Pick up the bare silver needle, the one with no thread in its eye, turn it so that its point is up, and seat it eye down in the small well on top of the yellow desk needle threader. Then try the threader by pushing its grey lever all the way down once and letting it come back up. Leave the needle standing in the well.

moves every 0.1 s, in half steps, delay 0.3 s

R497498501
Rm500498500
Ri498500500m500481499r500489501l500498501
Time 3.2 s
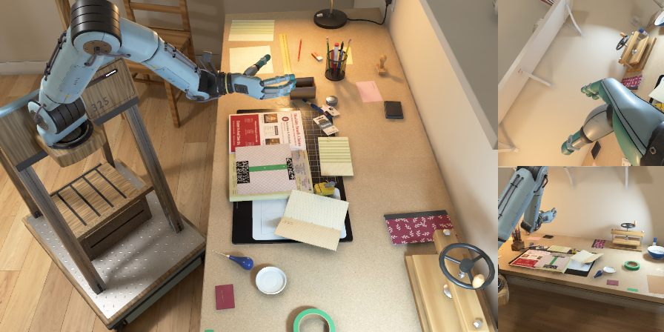C548 R508695520583487554555503416096t515488623i521606624m504606625r487607622l472604602e407632474

Ri496500500m500456485r500458494l502476507
Ri495500500m502445462r502437467l506446496
Rm502460457r503450448l507440468
Ri498500500m502483470l505463455
Rl501489465
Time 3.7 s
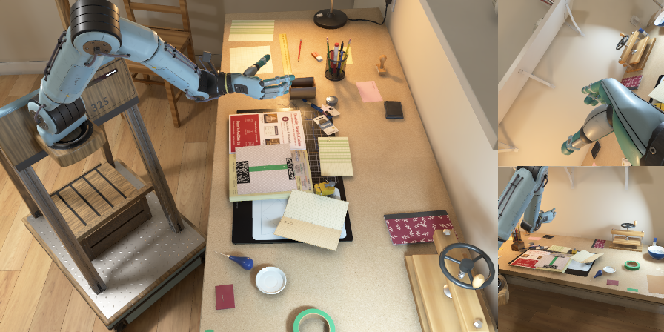C548 R508695520583487554555503416080t515488623i517606624m504560608r488561613l474576609e407632474

Rm500499494l500500486
Ri499500500m500500495r500501495l500501494
R494508487503506505500t500503501i500496501
R483522467506516513500t500507501i500493501
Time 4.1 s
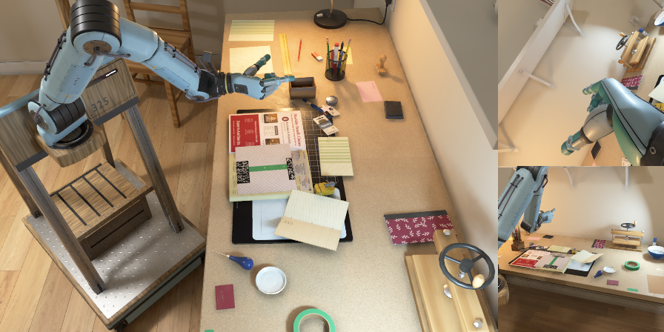C548 R508695520583487554555503416072t515488623i515605624m506543578r490539571l478538563e407632474

R472540443510526522500t500510501i500491501
R464552423513536531500t500511500i500491500
R460562409516540537500t500509499i500490496
R457566406517544539500t500509494i500490491
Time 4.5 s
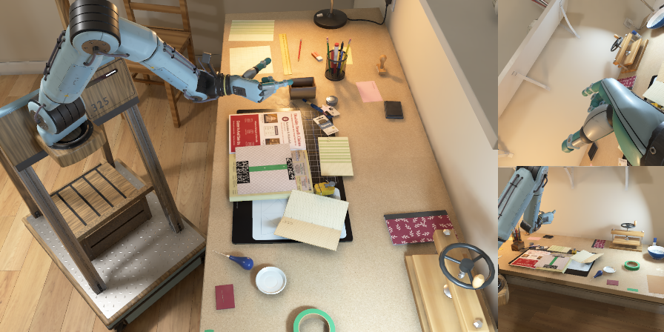C548 R506699515588491547548509413061t515495624i515598625m506543574r490540566l479539560e406631474

R457566404517544537500t500510488i500490487
R457566404519546540500t501511484i501491487
R460566403519546540500t501509488i501491491
R460566403519546540500t500509493i501491496
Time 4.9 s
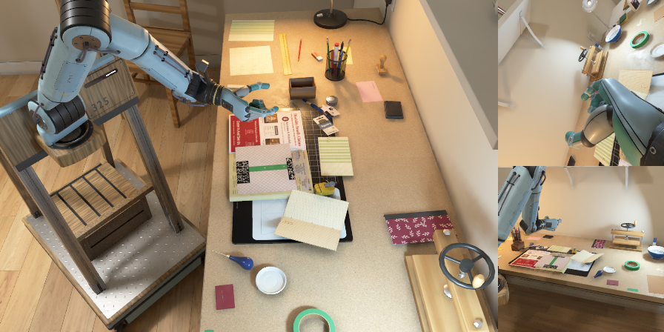C548 R501709501596505528526524406043t515506621i515585619m506543574r490540566l479539560e402629474

R462566404517544539500t500510498i501490499
R462566402517544539500t501511499i501490500
R462566402517544539500t501509500i501493500
R462566402519544540500i501495500
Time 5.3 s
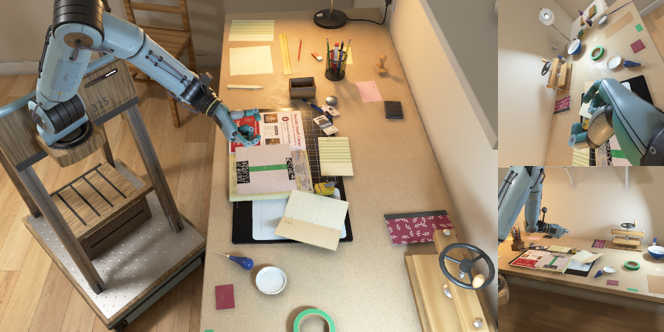C548 R493723480596529500489537408022t516521606i517571608m506543574r490540566l479539560e399627473

R462566402519546540500t500504500i500496500e513526460
R464566402519546540500t500499500i500499500
R466566403517544539500t500501498i501493497m500500499r500500498l500500499
R465566400517544539500t500498500i500498500m500501500r500500499l501500500
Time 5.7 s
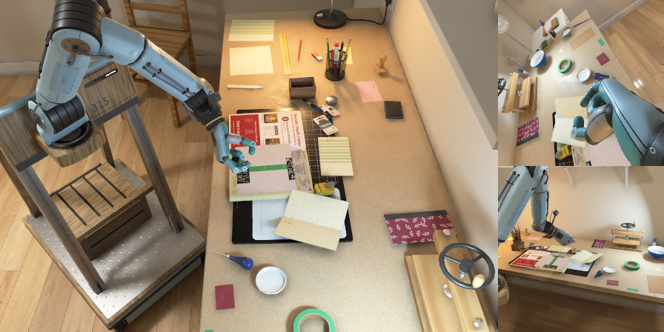C548 R487736462584551481458540419008t517530607i518563608m506543574r490540566l479539560e400629468

R465566399517544539500t500502500m500500501
R467568399519544540500t501504499i501498499m500501500l501500500
R466568397519546540500t501511496i502491495m500500497r500501498l500500498
R468568397517544539500t500501501i500501501m500500501r500500501l499500500
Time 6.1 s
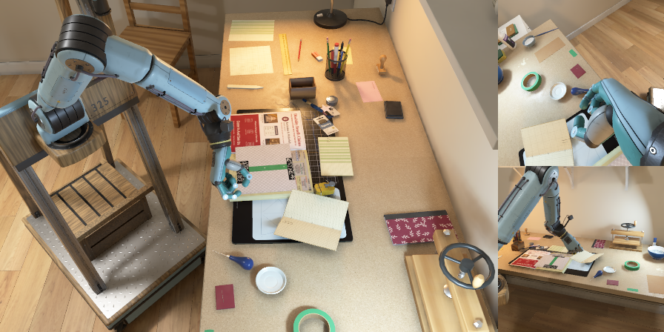C548 R480748445563570467430534437007t517530606i518560608m506544574r490540565l479539560e404637460

R466568397517544539500m500500501l500500501
R468570397517544539500m500500502
R467568399517544537500
R471564407516540535500
